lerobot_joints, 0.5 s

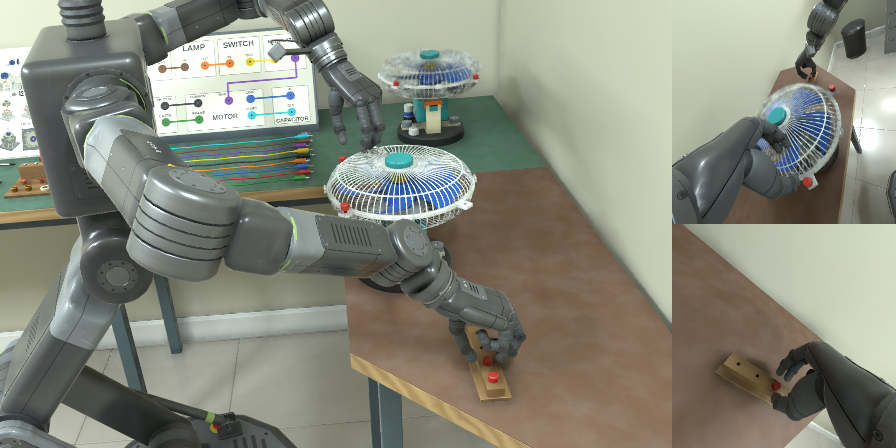R joints 96 79 -122 102 -141 35 -110, 476 -464 42, 10 -2 -100, 97 -23 10, 25, tips 15 27 124, 24 67 125, 6 66 125, -10 40 66, -22 39 60. L joints 103 26 -95 110 81 -53 32, 414 -48 223, 0 0 -100, -53 85 0, 41, tips 15 -19 125, 24 -74 126, 6 -75 125, -10 -40 66, -21 -39 60. Torso joints 314. Camera 110 -1194 688, 19 86 -47, 96 -26 -7
{"right_j1.pos": 95.8, "right_j2.pos": 78.7, "right_j3.pos": -122.2, "right_j4.pos": 101.9, "right_j5.pos": -141.3, "right_j6.pos": 35.2, "right_j7.pos": -110.4, "right_grip.pos": 26, "right_thumb_x.pos": 15.1, "right_thumb_y.pos": 26.7, "right_thumb_z.pos": 124.1, "right_index_x.pos": 23.8, "right_index_y.pos": 67.2, "right_index_z.pos": 125.1, "right_middle_x.pos": 5.8, "right_middle_y.pos": 66.3, "right_middle_z.pos": 125.2, "right_ring_x.pos": -10.2, "right_ring_y.pos": 40.1, "right_ring_z.pos": 65.7, "right_little_x.pos": -21.8, "right_little_y.pos": 38.6, "right_little_z.pos": 59.9, "left_j1.pos": 103.3, "left_j2.pos": 26.1, "left_j3.pos": -95.1, "left_j4.pos": 110.1, "left_j5.pos": 81.2, "left_j6.pos": -53.4, "left_j7.pos": 32.0, "left_grip.pos": 42, "left_thumb_x.pos": 15.3, "left_thumb_y.pos": -18.8, "left_thumb_z.pos": 124.7, "left_index_x.pos": 23.6, "left_index_y.pos": -74.3, "left_index_z.pos": 125.6, "left_middle_x.pos": 6.0, "left_middle_y.pos": -74.5, "left_middle_z.pos": 125.0, "left_ring_x.pos": -9.7, "left_ring_y.pos": -40.0, "left_ring_z.pos": 65.8, "left_little_x.pos": -21.4, "left_little_y.pos": -38.8, "left_little_z.pos": 59.8, "t1.pos": 313.7}

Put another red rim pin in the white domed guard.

{"right_j1.pos": 94.0, "right_j2.pos": 78.0, "right_j3.pos": -122.1, "right_j4.pos": 101.1, "right_j5.pos": -143.6, "right_j6.pos": 34.2, "right_j7.pos": -107.9, "right_grip.pos": 21, "right_thumb_x.pos": 15.1, "right_thumb_y.pos": 29.7, "right_thumb_z.pos": 124.1, "right_index_x.pos": 23.8, "right_index_y.pos": 64.2, "right_index_z.pos": 125.1, "right_middle_x.pos": 6.8, "right_middle_y.pos": 62.3, "right_middle_z.pos": 125.2, "right_ring_x.pos": -10.3, "right_ring_y.pos": 40.2, "right_ring_z.pos": 65.7, "right_little_x.pos": -21.5, "right_little_y.pos": 38.6, "right_little_z.pos": 59.9, "left_j1.pos": 103.2, "left_j2.pos": 26.1, "left_j3.pos": -95.2, "left_j4.pos": 110.1, "left_j5.pos": 81.2, "left_j6.pos": -53.4, "left_j7.pos": 31.9, "left_grip.pos": 42, "left_thumb_x.pos": 15.5, "left_thumb_y.pos": -18.7, "left_thumb_z.pos": 124.7, "left_index_x.pos": 24.1, "left_index_y.pos": -74.9, "left_index_z.pos": 125.6, "left_middle_x.pos": 6.0, "left_middle_y.pos": -74.6, "left_middle_z.pos": 124.9, "left_ring_x.pos": -9.8, "left_ring_y.pos": -40.0, "left_ring_z.pos": 65.7, "left_little_x.pos": -21.2, "left_little_y.pos": -38.7, "left_little_z.pos": 59.9, "t1.pos": 313.7}
